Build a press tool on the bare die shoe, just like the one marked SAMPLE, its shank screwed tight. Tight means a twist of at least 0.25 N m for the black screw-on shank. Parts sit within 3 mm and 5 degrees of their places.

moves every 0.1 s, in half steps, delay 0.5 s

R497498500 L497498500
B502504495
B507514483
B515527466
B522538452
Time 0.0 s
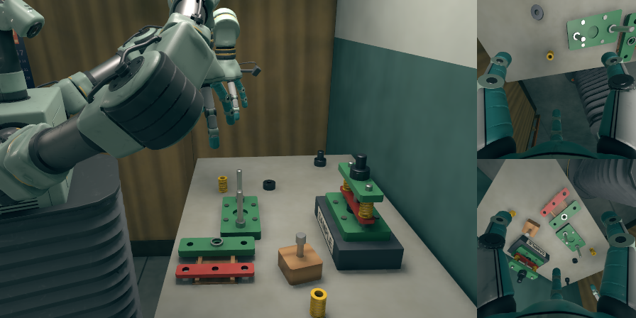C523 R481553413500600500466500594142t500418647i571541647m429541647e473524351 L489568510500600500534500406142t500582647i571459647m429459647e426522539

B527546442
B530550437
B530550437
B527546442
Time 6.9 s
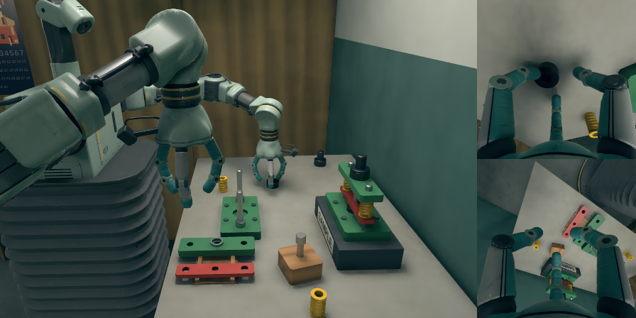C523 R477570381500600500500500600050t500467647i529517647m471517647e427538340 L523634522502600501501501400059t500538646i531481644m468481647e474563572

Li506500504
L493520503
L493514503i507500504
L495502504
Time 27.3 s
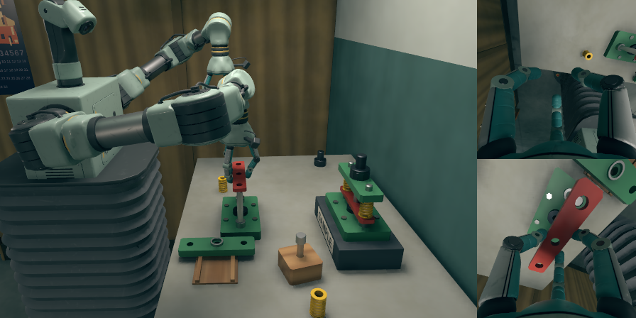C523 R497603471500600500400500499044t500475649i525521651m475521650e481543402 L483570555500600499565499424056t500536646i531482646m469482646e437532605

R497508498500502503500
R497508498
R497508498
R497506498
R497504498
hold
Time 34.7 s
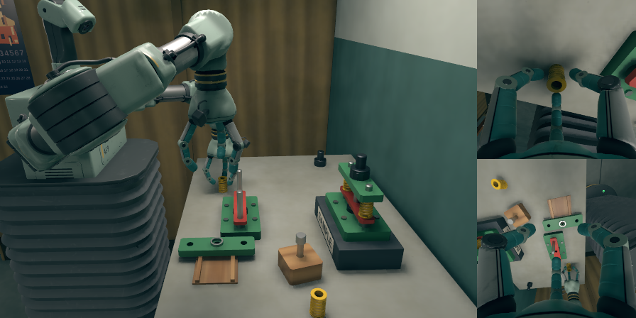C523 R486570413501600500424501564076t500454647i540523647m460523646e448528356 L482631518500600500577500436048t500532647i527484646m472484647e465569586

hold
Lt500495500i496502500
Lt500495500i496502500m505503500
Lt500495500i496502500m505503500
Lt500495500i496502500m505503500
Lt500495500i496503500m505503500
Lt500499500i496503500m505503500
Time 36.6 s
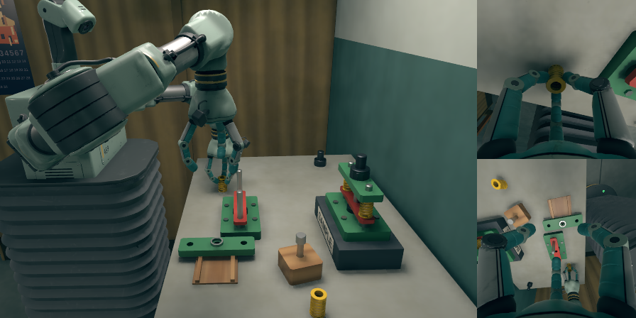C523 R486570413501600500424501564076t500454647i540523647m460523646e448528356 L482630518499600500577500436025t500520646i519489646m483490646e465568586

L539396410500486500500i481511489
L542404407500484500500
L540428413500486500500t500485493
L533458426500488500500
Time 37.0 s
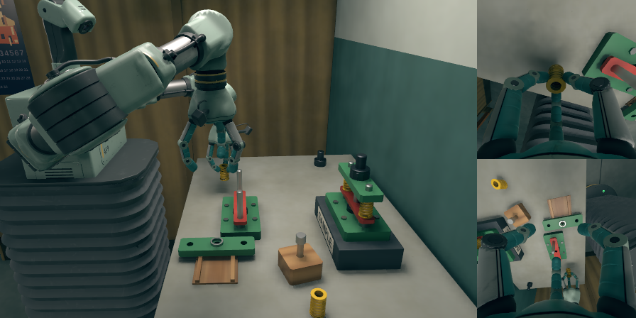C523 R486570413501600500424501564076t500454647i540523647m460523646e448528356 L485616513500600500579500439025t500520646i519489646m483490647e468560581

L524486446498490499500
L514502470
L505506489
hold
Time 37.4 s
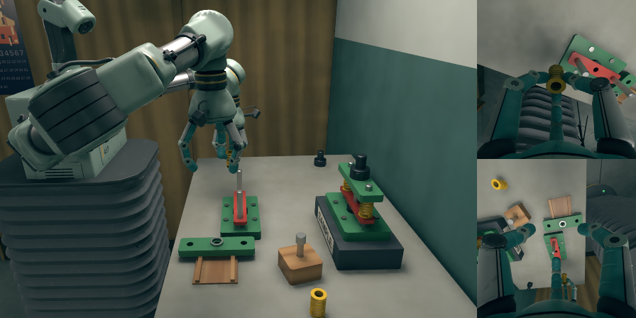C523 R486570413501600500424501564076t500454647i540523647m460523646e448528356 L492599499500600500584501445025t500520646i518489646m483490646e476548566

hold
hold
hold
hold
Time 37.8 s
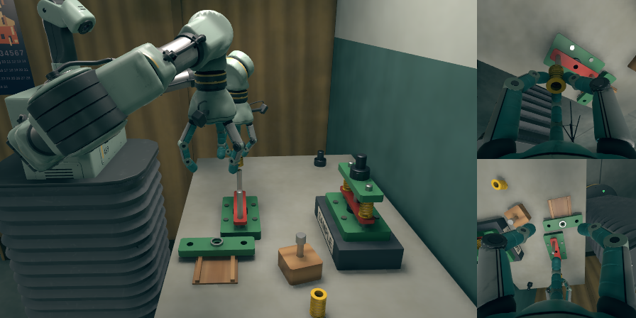C523 R486570413501600500424501564076t500454647i540523647m460523646e448528356 L497594488499600500587501451025t500520646i518489646m483490646e479545555

hold
hold
hold
hold
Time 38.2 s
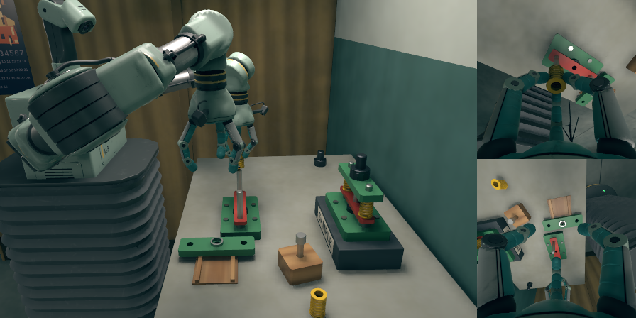C523 R486570413501600500424501564076t500454647i540523647m460523646e448528356 L497595488500600500587500451025t500520646i518489646m483490646e479545555

L498498503
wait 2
L498498503
L498502503
L496504502
L496508502
L496510502
L498510503
L498510503
L498508503
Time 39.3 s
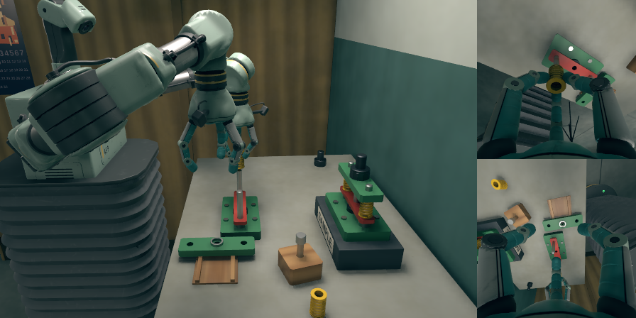C523 R486570413501600500424501564076t500454647i540523647m460523646e448528356 L497595488500600500587500451025t500520646i518489646m483490646e479546555

L498506503
hold
hold
hold
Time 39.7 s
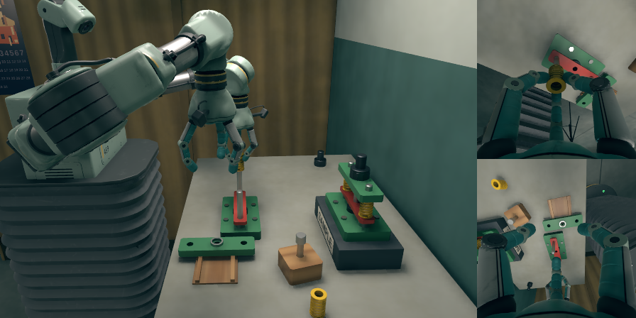C523 R486570413501600500424501564076t500454647i540523647m460523646e448528356 L497598488500600500587500451025t500520646i518489646m483490646e479547555

hold
L496506502
L496518502
L498538503
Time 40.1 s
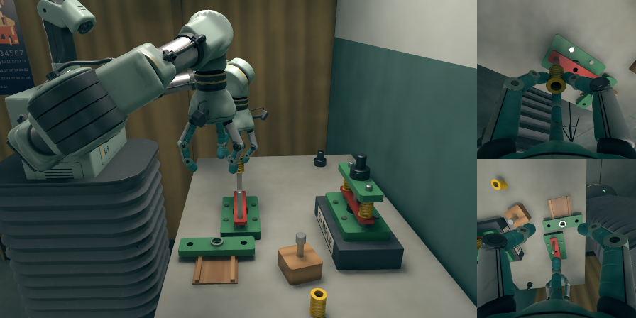C523 R486570413501600500424501564076t500454647i540523647m460523646e448528356 L497599488500600500587500451025t500520646i518489646m483490646e479548556

L498554503
L498564503
L498568503i482512490m521511488e503558502
L498562503
L498552503
L498534503
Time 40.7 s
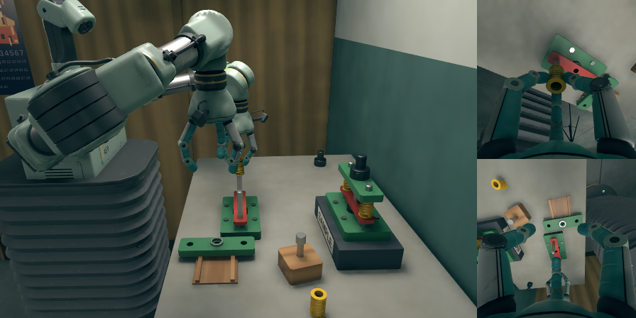C523 R486570413501600500424501564076t500454647i540523647m460523646e448528356 L497602488500600500587500451025t500520646i518489646m483490646e480550556

L498520503
hold
hold
hold
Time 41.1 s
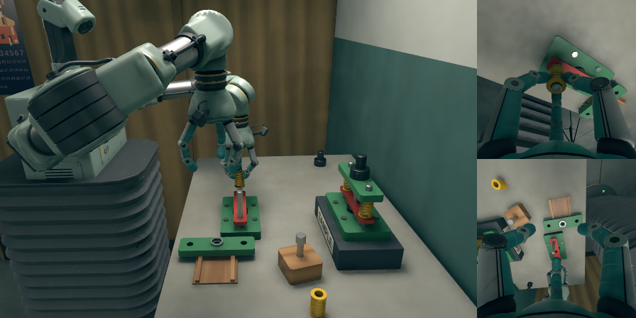C523 R486570413501600500424501564076t500454647i540523647m460523646e448528356 L497613488500600500587500451025t500520646i518489646m483490646e480558556

hold
R508506496500504500500t500508500i493496500m507496500 L498498503t500492497i490506496m511506495
R521518488500510500500t500512500i489494500m510494500 Lt500501500i499500500m501500500
R542538476500518503500t500512500i489494500m510494500 Lt500501500i501499500m499499500
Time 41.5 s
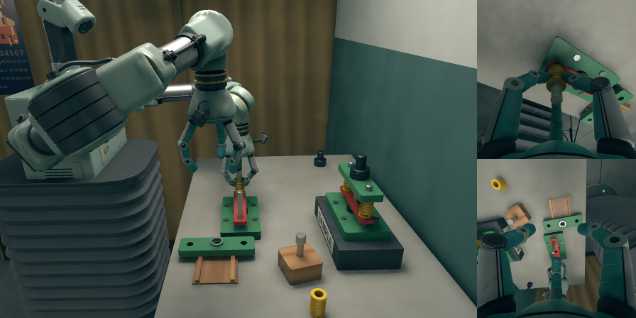C523 R486570413501600500424501564076t500454647i540523647m460523646e448528356 L497618488500600500587500451025t500520646i518489646m483490646e480562556

R561556462500526503500t500504499i495497498m505497499 L498494503t500502500i502499500m498499500
R578570452500530500500t500513496i484490494m517491495 L498482503t500503499i503498499m497498499
R584578447500534500500t500503499i496498499m503498499 L498462503t500507500i507496500m492495500
R588580445498536499500t500509498i489494497m510494497 L497430505t500516500i514492501m486492500
R588580445498536499500t500495502i506504503m495503503 L495404514500496500500t500513500i511494501
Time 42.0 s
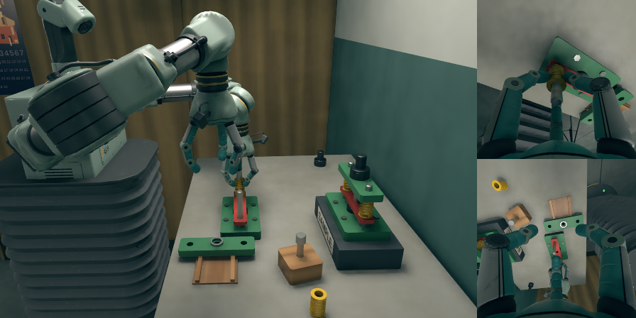C523 R487571412501600500425500566064t500461647i535520647m465520647e448529356 L497618488500600500587500451027t500522647i519489646m482490647e480562556

R590582446498536499500m495503502 L490394535500488500500i508496500
R590582446500536497500 L485400563501478498500
R590582446500536497500 L477416591501468498500
R589580448500538497500 L473428614500462500500
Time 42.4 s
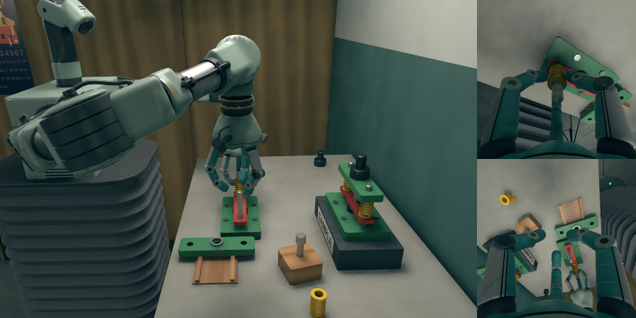C523 R499582405499600501436499577036t500473644i522512644m478513644e451535355 L497616488500600500587500451035t500526646i522487646m478487646e480560556

R587578447498536499500 L470436626500458500500
R582576450498534499500 L471438631500456500500
R566566459498528499500 L468438632502454501500
R548554470500520497500 L468438632502454501500
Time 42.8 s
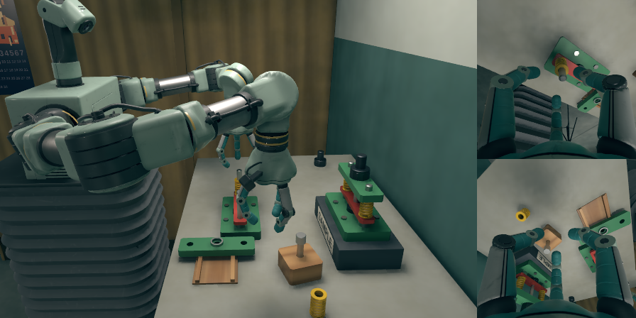C523 R515596395499600501453499588046t500469646i526516646m473515646e456543357 L496600492500600500590500456061t500539646i533481647m466481647e478550560

R528536485 L469440630502454501500
R512520494 L469440630500454500500
R503508500 L470440628500456500500
R499502502 L471442624500456500500
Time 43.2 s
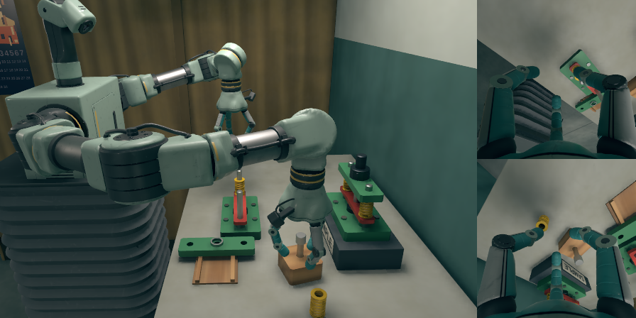C523 R529609386499600501473499596048t500468646i527516647m472516646e463551363 L492589512501600500597499477062t500539646i534481646m466480647e469544577

L473450606502462501500
L478462583500470503500
L487476550
L493486524500492500500
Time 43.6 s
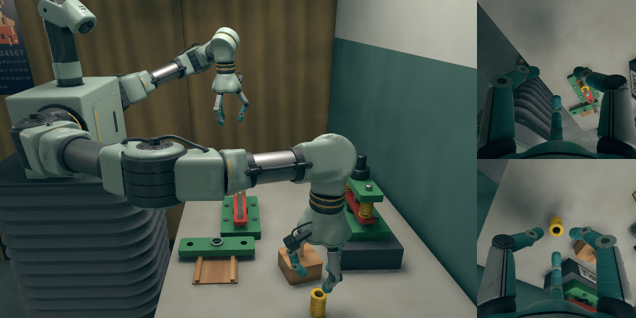C523 R536617382499600501481499598048t500468646i527516647m472516646e466556368 L488580533501600500600499504062t500539646i534481646m466480647e455539593

hold
hold
hold
hold
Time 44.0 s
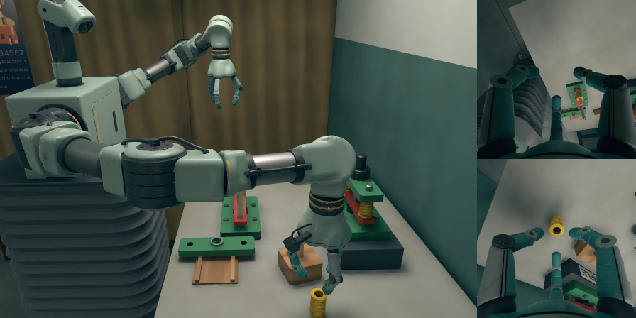C523 R536618382500600500481500598048t500468646i527516647m472516646e467556368 L483571552500600500597500526062t500539646i534481646m466480647e442536603

hold
L498498499
L500498497
hold
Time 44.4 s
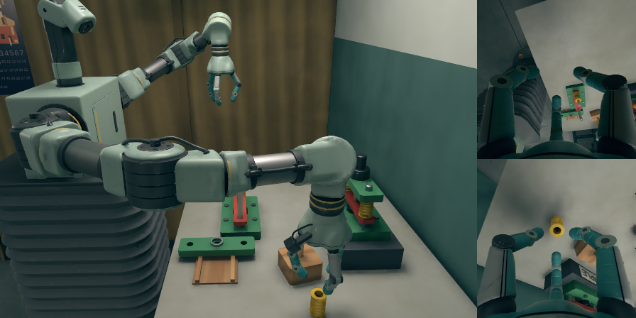C523 R536618382500600500481500598048t500468646i527516647m472516646e467556368 L483570555500600500596500529062t500539646i534481646m466480647e439536605

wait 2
R497506500500502500500
R497516500
R498534503498502499500
R498546503
R498552503
R497550500
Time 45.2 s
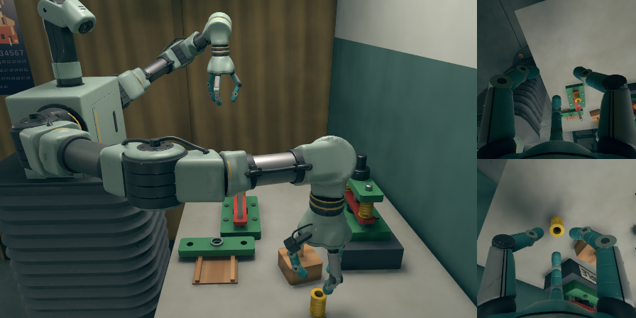C523 R536618382500600500481500598048t500468646i527516647m472516646e467556368 L483570555500600500596500529062t500539646i534481646m466480647e440535605

R497538500
R497524500
R497510500
R497504500
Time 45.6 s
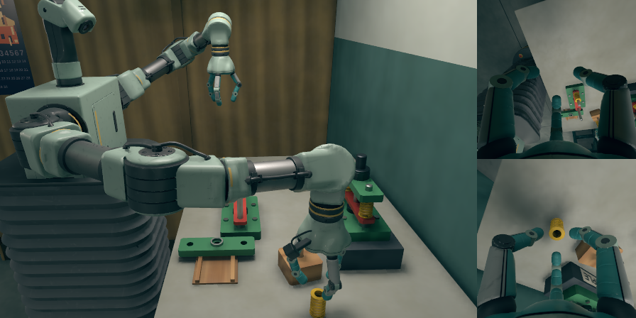C523 R536623383500600500482500598048t500468646i527516647m472516646e467559368 L483570555500600500596500529062t500539646i534481646m466480647e440535605

hold
hold
hold
Rt500504500i496498500m503498500
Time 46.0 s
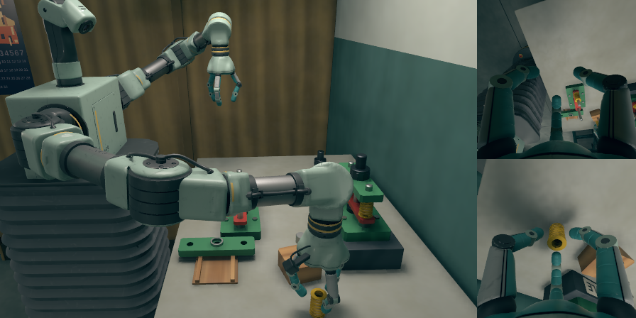C523 R536630383500600500482500598048t500468646i527516647m472516646e467563368 L483570555500600500596500529062t500539646i534481646m466480647e440535605

Ri496497500m504498500
Rt500504500i496497500
Rt500504500i496497500m504498500
Rt500504500i495497500m504498500
Rt500504500m504498500
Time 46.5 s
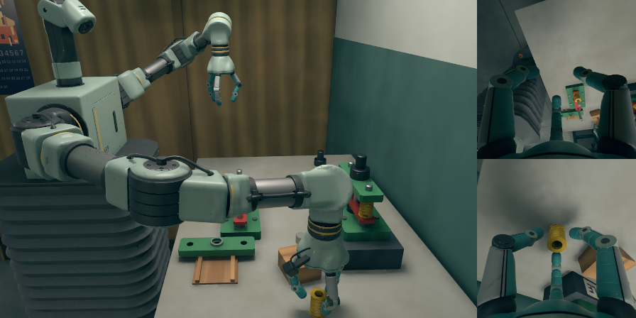C523 R536631383500600500482500598048t500468646i527516647m472516646e467563368 L483570555500600500596500529062t500539646i534481646m466480647e440535605

Rt500504500i495497500m504498500
Rt500504500i495497499m504498500
Rt500504500i499500499m504498500
Rt500502499i496498498m503498499
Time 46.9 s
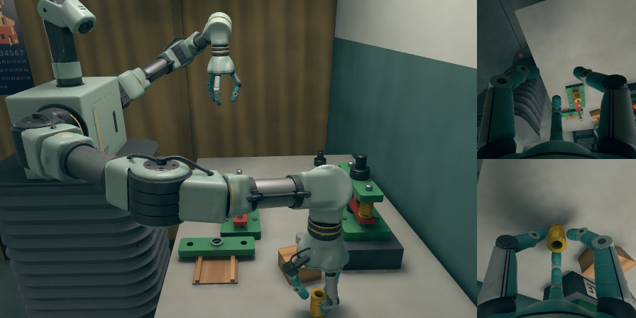C523 R536631383500600500482500598038t500473646i523513647m476514646e467563368 L483570555500600500596500529062t500539646i534481646m466480647e440535605

Rt500508496i488493494m510494495
Rt500511495i483490492m514491492
R497494500i485491493m514492493
R497480500
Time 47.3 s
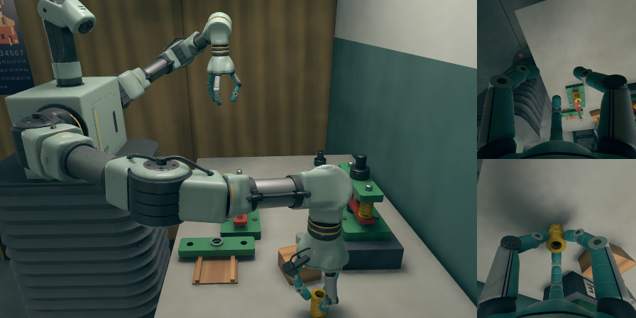C523 R536631383500600500482500598028t500478647i519511647m480511647e467563368 L483570555500600500596500529062t500539646i534481646m466480647e440535605

R495464504
R490440515
R481420530
R466414554t500512494i484490491m516492492
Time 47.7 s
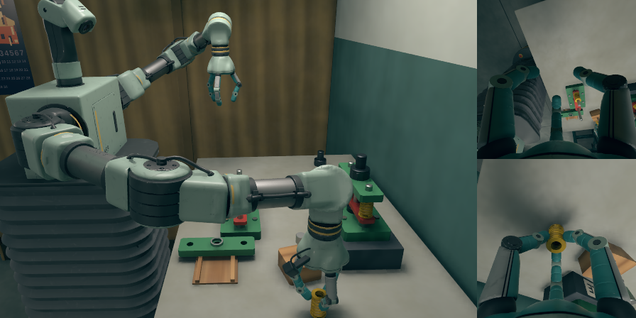C523 R536631383500600500482500598026t500479646i517510646m481510646e467563368 L483570555500600500596500529062t500539646i534481646m466480647e440535605

R456416576t500514494i482489490m518491491
R445424591t500515493i480488489m519490489
R441430600
R439438606
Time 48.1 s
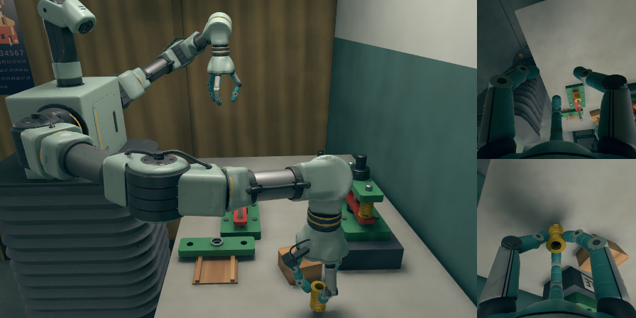C523 R536625384500600500482500598026t500479646i517510646m481510646e467561368 L483570554500600500596500529062t500539646i534481646m466480647e440535605

R437446610m519490490
R434452613
R434454613
R434456613
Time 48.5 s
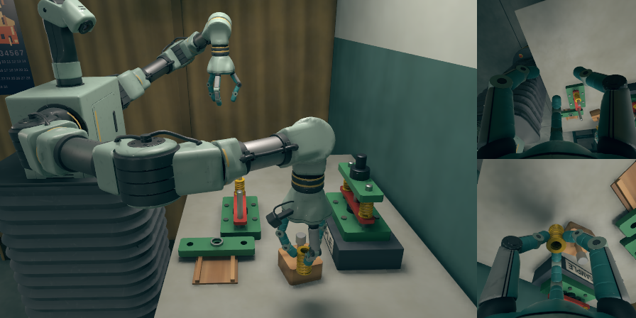C523 R529612396501600500482501598025t500479646i517510646m482510646e465553366 L483570555500600500596500529062t500539646i534481646m466480647e440535605

R434456613
R434456613
R434458613
R436462611
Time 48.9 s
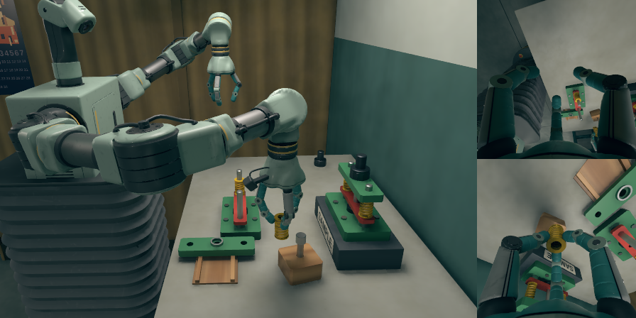C523 R519604414501600499482501598025t500479646i517510646m482510646e465549367 L483570555500600500596500529062t500539646i534481646m466480647e440535605

R436472607
R446486589
R458500566
R475510539
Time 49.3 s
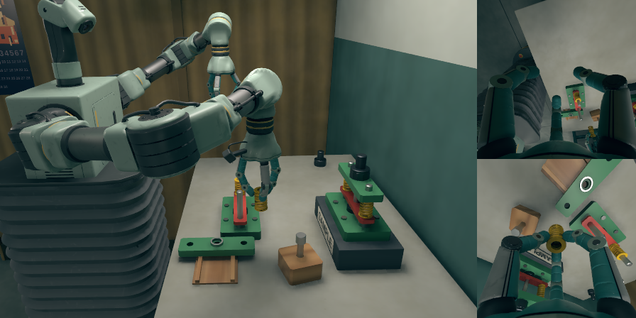C523 R509597433501600499482501598025t500479646i517510646m482510646e469545374 L483570555500600500596500529062t500539646i534481646m466480647e440535605

R487510518
R494506505
R496502499
hold
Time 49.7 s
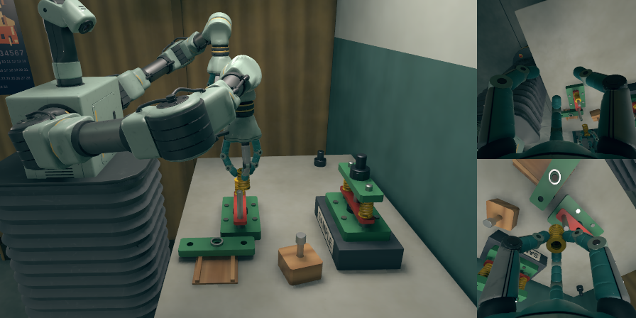C523 R499593450501600499482501598025t500479646i517510646m482510646e474543384 L483570555500600500596500529062t500539646i534481646m466480647e440535604

hold
hold
hold
hold
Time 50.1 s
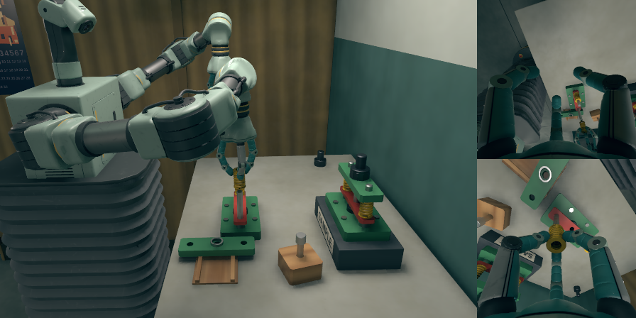C523 R497595454500600500482501598025t500479646i517510646m482510646e476544387 L483570555500600500596500529062t500539646i534481646m466480647e440535604

R499498494
hold
hold
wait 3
R500500497500500503500
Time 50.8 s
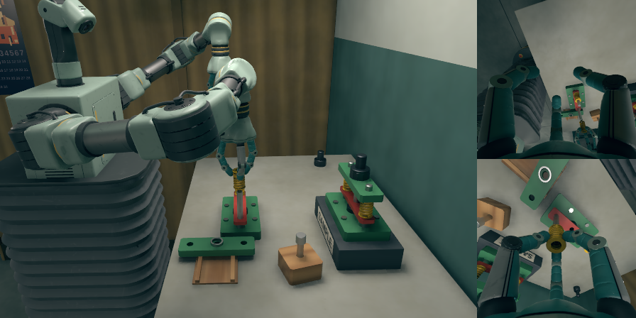C523 R497595454500600500482500598025t500479646i517510646m482510646e476545387 L483570555500600500596500529062t500539646i534481646m466480647e440535605

R500504497499500504500
R500510497
R497510498
R497510498
R497510498
R497510498
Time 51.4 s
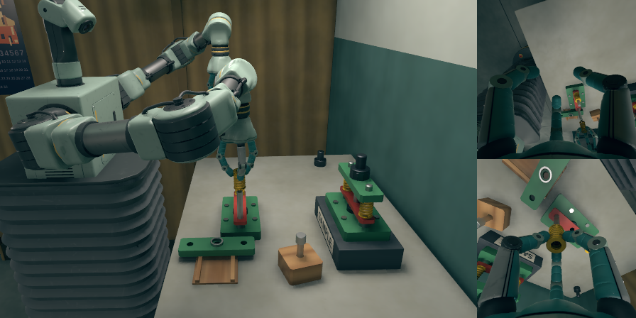C523 R497595453500600500482500598025t500479646i517510646m482510646e476545387 L483570555500600500596500529062t500539646i534481646m466480647e440535605

hold
hold
hold
hold
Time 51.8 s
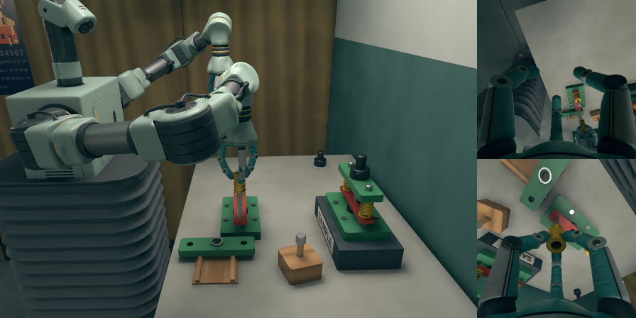C523 R497597453498600499482500598025t500479646i517510646m482510646e476546387 L483570555500600500596500529062t500539646i534481646m466480647e440535605

R497508498
R497518498
R498538499
R500552497
R498566496
